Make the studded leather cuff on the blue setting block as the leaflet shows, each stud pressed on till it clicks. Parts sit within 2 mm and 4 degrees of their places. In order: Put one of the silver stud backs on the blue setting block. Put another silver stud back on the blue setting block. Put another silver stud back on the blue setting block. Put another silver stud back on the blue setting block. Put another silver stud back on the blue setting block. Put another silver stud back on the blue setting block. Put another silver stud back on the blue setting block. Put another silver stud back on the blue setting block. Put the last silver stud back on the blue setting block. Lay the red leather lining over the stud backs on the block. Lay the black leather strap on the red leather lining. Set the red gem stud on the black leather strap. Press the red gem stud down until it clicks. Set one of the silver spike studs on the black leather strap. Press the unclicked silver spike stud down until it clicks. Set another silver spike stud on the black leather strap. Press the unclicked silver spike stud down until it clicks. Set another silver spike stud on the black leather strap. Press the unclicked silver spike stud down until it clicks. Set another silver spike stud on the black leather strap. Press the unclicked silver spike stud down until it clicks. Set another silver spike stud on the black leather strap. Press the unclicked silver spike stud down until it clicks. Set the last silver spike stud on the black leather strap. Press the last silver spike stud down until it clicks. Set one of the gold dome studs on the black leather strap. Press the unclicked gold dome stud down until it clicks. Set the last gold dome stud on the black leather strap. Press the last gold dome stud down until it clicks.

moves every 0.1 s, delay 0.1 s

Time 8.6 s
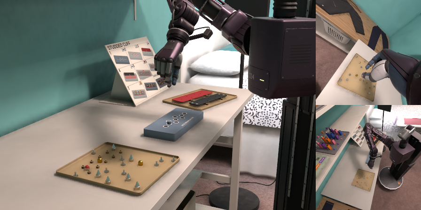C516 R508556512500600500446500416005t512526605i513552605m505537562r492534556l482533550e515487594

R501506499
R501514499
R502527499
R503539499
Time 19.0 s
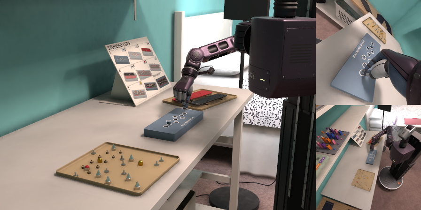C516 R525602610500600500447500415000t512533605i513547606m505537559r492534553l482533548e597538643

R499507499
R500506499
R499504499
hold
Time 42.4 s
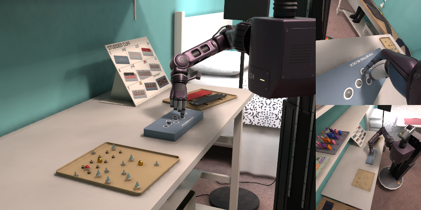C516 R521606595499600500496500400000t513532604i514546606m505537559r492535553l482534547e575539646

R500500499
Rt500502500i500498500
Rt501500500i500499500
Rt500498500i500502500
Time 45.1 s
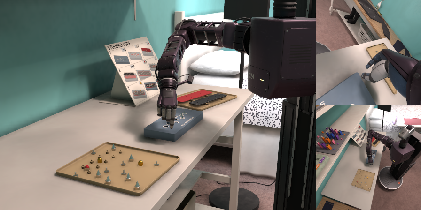C516 R509600548500600500496500400007t512526604i513553605m505537562r492534555l482533550e526532630

R487500447e460498453
R487499447i500498500
R487499446500500500500i499500500
R487501447i499500500
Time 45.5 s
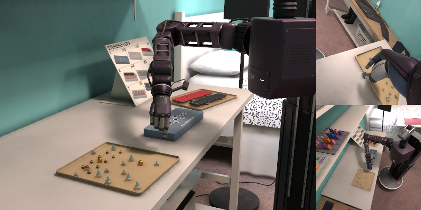C516 R503600527500600500496500400005t513527604i513552605m505537562r492534555l482533550e508532611

R488505452i500501500
R490508458
R493510473
R497511486
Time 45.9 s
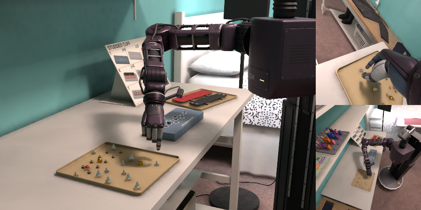C516 R498602507501600501497501400006t513526604i513552605m505537562r492534555l482533550e500534592

R499507495
hold
R500500499
hold
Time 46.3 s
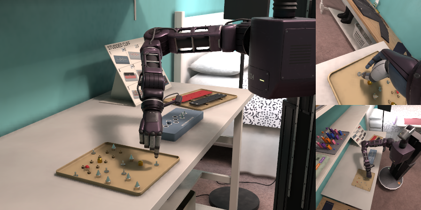C516 R497605503501600500496500400006t513526604i513552605m505537562r492534555l482533550e499537588

hold
hold
hold
hold
hold
hold
R502499500
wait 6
R501504500
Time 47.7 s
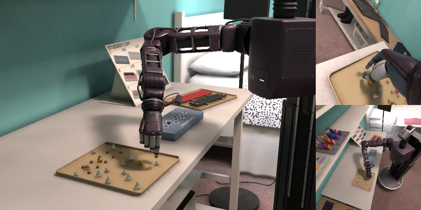C516 R497605503500600500496500400006t513526604i513552605m505537562r492534555l482533550e499537588

R501508500
R501512500
R500514499
R500513500e500505498
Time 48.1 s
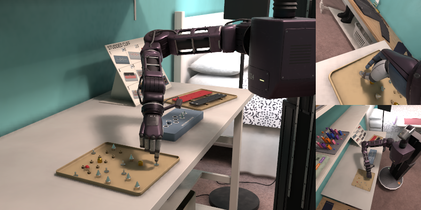C516 R497609503501600500496500400006t513526604i513552605m505537562r492534555l482533550e499539588

R501510500
R501505500
hold
hold
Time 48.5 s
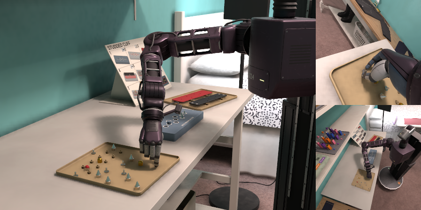C516 R497612504500600500496500400006t513526604i513552605m505537562r492534555l482533550e499541587

Rt500505500i500495500
hold
Rt500505500i501494500
Rt500505500i501494500
Rt500505500i501494500
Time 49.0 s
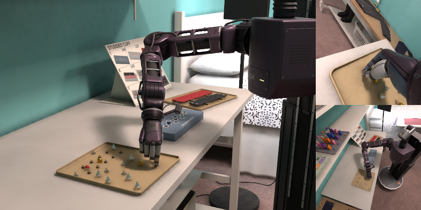C516 R497612504500600500496500400000t513531605i514547606m505537562r492534555l482533550e499541587

Rt500502499i500497499
Rt500503498i500496498m500500499r500500499l500500499
Rm500500498r500500498l500500498
Rt501503499i501497499
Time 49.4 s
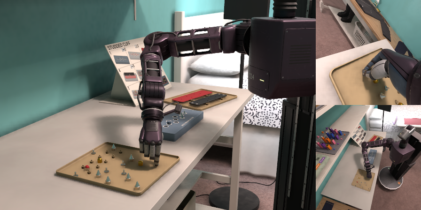C516 R497612504500600500496500400000t512532604i514546606m505537562r492534555l482533550e499541587

Rm500500498r500501498
hold
hold
R501493499
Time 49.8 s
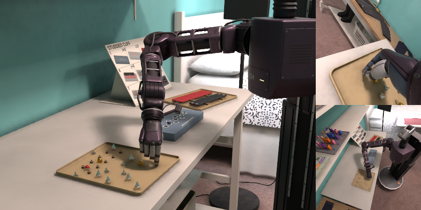C516 R497612504500600500496500400000t513532604i514546606m505537559r492534553l482533548e499541587

R501485500
R502473505
R504464513
R506467528
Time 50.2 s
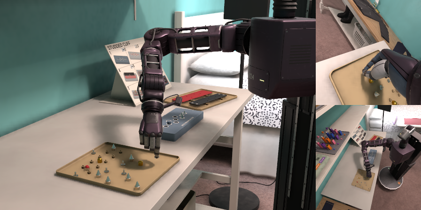C516 R497604505500600500496500400000t513532604i514546606m505537559r492534553l482533548e499537589

R509478541500500500500
R510489551
R511496555500500500500
R511500556
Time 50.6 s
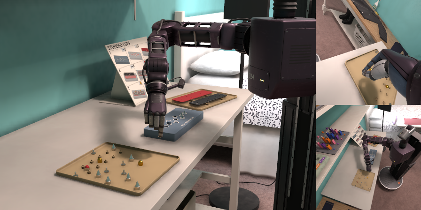C516 R501596523500600499496499400000t513532604i514546606m505537559r492534553l482533548e505531606

R511500556
R511501555
R511501556
R511501556e552501539
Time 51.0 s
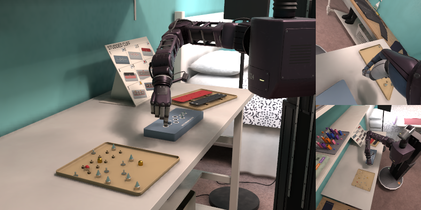C516 R505596549499600499496499400000t513532604i514546606m505537559r492534553l482533548e527532631

R511501556e556503535
R511501557
R510501556
R510501557e556509516
